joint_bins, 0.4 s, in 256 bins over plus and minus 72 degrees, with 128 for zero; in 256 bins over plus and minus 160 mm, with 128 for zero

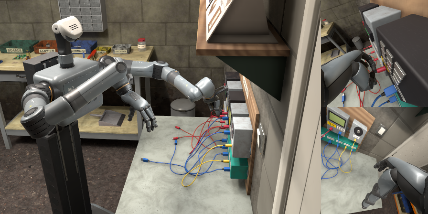R joints 80 59 -49 113 -113 95 -114, 501 -50 341, 0 0 -100, 100 0 0, 96, tips 17 -13 122, 29 106 123, 6 107 125, -18 107 121. L joints 54 63 -53 88 50 -105 155, 639 428 191, 37 4 -93, 46 -88 15, 0, tips 14 -42 105, 25 -55 108, 6 -44 67, -13 -42 60. Torso joints 706. Base. Camera 1228 -994 1002, -50 74 -45, 84 54 -3

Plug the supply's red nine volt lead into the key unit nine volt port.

128 128 128 128 128 128 128 255 128 128 128 128 128 128 128 128 128 128 128 128 128 131 127 131 130 128 130 39 128 137 130 129 120 130 128 128 132 128 130 131 128 128 128 128
